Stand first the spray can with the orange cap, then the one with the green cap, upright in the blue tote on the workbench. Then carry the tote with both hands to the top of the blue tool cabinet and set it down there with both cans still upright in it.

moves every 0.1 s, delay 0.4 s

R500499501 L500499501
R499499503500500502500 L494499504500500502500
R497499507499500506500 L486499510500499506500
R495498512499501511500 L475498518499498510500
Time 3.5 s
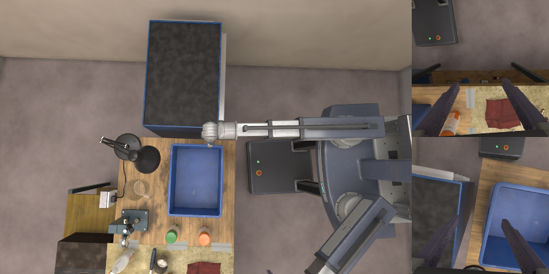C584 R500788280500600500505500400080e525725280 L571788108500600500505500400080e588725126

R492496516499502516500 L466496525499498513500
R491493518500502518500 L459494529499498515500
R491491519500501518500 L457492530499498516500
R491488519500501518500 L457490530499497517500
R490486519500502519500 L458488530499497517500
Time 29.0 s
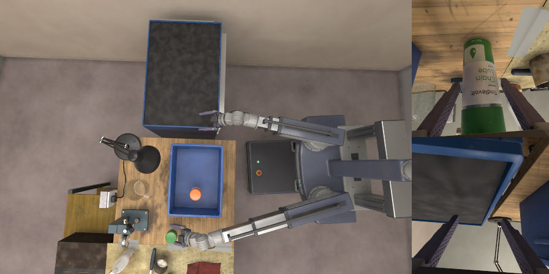C584 R486827307419559502497500400080e561790301 L447833150427569497504500400072e516790158

L500499500500500500490
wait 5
R500498500 L501497500
R500494500e500495500 L501493500e501495500
R501488500e500489500 L501487500e500489500
R501481500e501483500 L501481500e500483500
R501475500e501478500 L501474500e502478500
R501471500e502476500 L501470500e503476500
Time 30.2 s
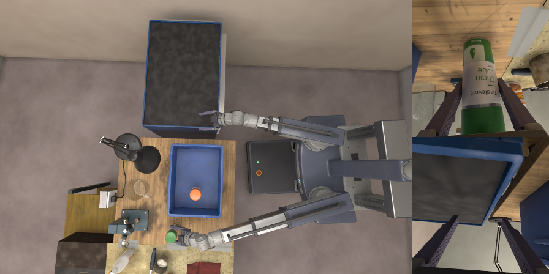C584 R486827307419559502497500400080e561790301 L447833150427569497504500400062e516790158

R501468500e503476500 L501467500e504476501
R501469500e503476500 L501468501e503476501
R501471500e501476500 L501471501e502476500
R500472500e501476500 L501471501e501476500
R500472500e500476500 L501471500e501476500
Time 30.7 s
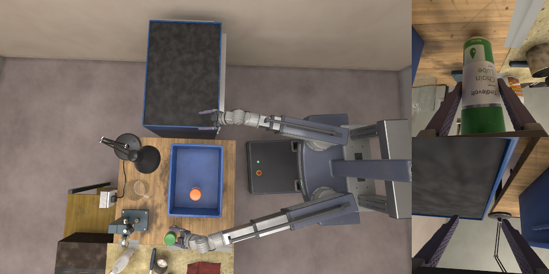C584 R486818307419558502497500400080e562781301 L447824149427568497504500400062e517781158

R501473501e500476500 L501472500e501476500
R501471501e501476500 L501470500e501476500
R501472500e501476500 L501471500e501476500
R501472500e501476500 L501471500e501476500
R501472500e500476500 L500471500e500476500
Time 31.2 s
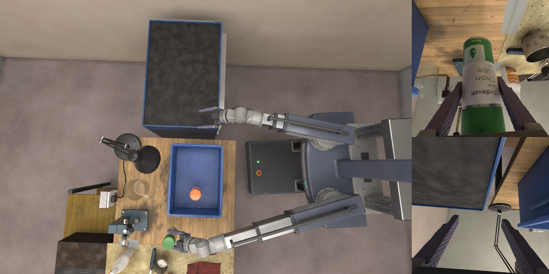C584 R486805307418557502497500400080e562769301 L447811150426567497504500400062e517769159

R501471500e501476500 L501470500e501476500
R501472500e500476500 L501471500e501476500
R501473500e500476500 L501472500e501476500
R500475501e499476500 L501474500e499476500
R500479500e497477500 L501478501e498477500
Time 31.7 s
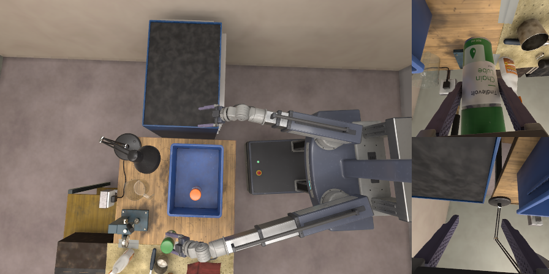C584 R486792307418557502497500400080e562756301 L447798149426567497504500400062e517756158

R501485500e498484500 L501484501e498484500
hold
hold
hold
hold
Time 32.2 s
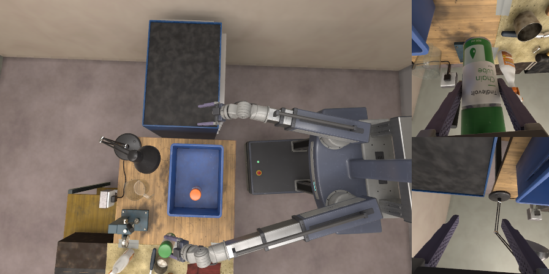C584 R486780307419558502497500400080e561744301 L447787149427568497504500400062e517744158

hold
L505498511500496500500
L510498523500492500500
L516498538500488500500
L520498546500485500500
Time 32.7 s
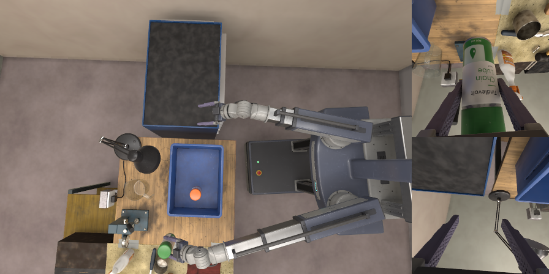C584 R486779307419559502497500400080e561742301 L447785150427569497504500400062e516742158

L521498550500483500500
L522498551500483500500
L522499550501483500500
L522499551501483500500
L521499550500483500500
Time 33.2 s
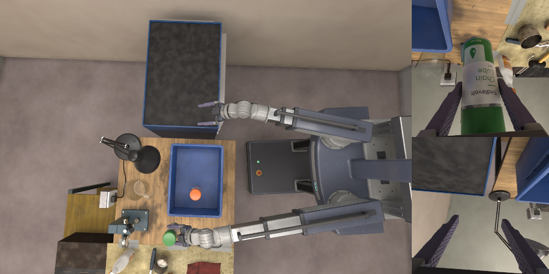C584 R486779307419559502497500400080e561742301 L453785165429569484522500402062e521742175

L522498551500483500500
L522499550500483500500
L522499550501482500500
L522499550501483500500
R500499500 L522499549501483500500
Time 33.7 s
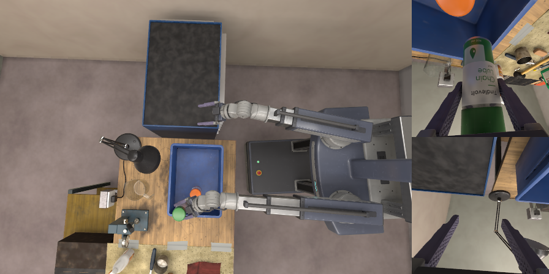C584 R486779307419559502497500400080e561742301 L464785191437569464550499413062e528742208

L519499542500486500500
L515499534500488500500
L511499523500492500500
L508499515501495500500
L504499507
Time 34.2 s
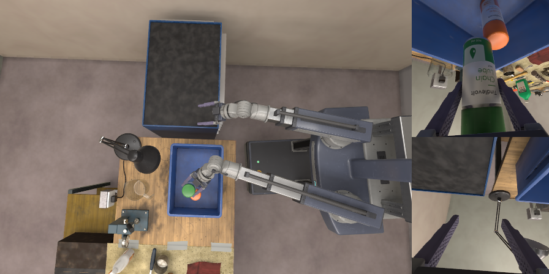C584 R486779307419559502497500400080e561742301 L475785216450569447573500432062e530742238

L502499503500499500500
hold
hold
hold
hold
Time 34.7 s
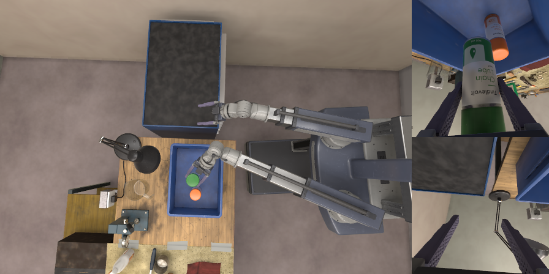C584 R486779307419559502497499400080e561742301 L479785225456569442580500440062e529742251

hold
L501499498
hold
L501499498
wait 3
R501500499 L501500500
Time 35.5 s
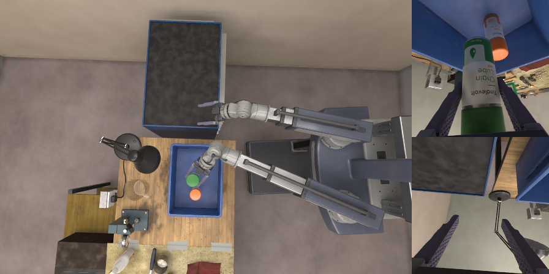C584 R486779307419559502497499400080e561742301 L479785225456569442580500440062e529742251

R501504499e501506500 L501504500e500506500
R501510500e500512500 L500510500e500512500
R501516500e500518500 L500516499e500518500
R500522500e499521500 L500522499e499521499
R500527499e498524500 L501527499e499524498
R501530499e497524500 L501530500e498524498
R501527499e499524500 L501528500e499524499
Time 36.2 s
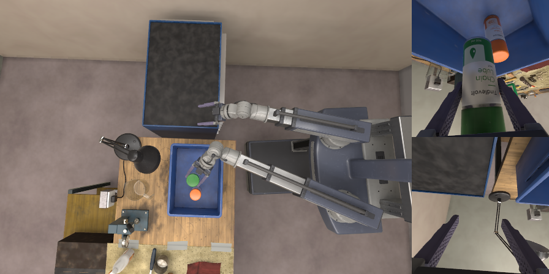C584 R486782307419559502497499400080e561744301 L479788225456569442580500440062e529744251

R501526500e499524500 L501526500e500524499
R501525500e500524500 L501525500e500524500
R501526500e499524500 L501526500e500524499
R500525499e499524500 L501526500e500524500
R500525499e499524500 L501526499e500524500
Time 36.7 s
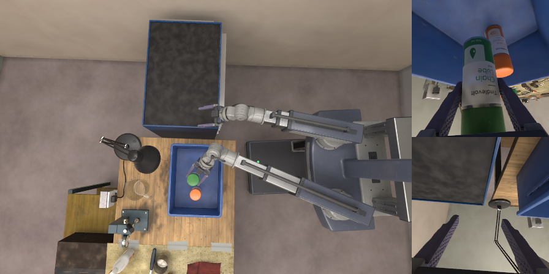C584 R486795307420560502497500400080e561756301 L478801225457570443580500440062e529756251

R500525499e499524500 L501526499e500524500
R501526500e499524500 L501526500e500524499
R501526500e500524500 L501526500e500524500
R501526500e500524500 L500526500e500524500
R501525499e500524500 L500525500e500524500
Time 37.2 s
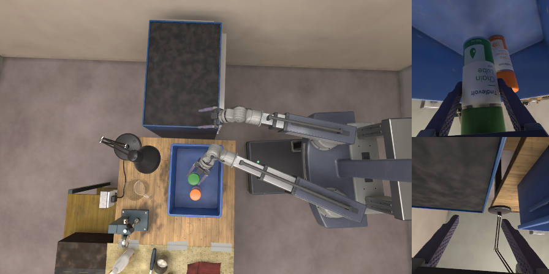C584 R486807307420560502497499400080e561768301 L479813225457570443580500440062e529768251

R501524499e500524500 L501525500e500524500
R500522499e501524500 L501522500e501524501
R500517500e502522500 L501517499e502522502
R501511500e502514500 L501511499e501514501
hold
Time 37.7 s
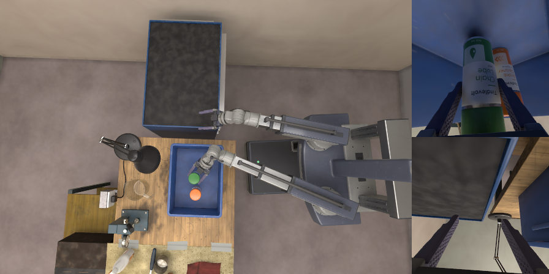C584 R486820307420560502497499400080e561781301 L478826225457570443580500440062e528781251

L501500500
hold
hold
L500501499501500500518
hold
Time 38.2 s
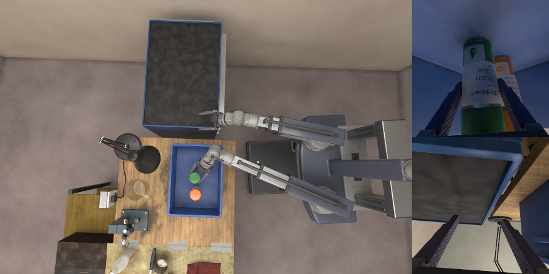C584 R487826307419559502497499400080e562789301 L479832225456568442580500440062e529789251

hold
hold
hold
L500499500
hold
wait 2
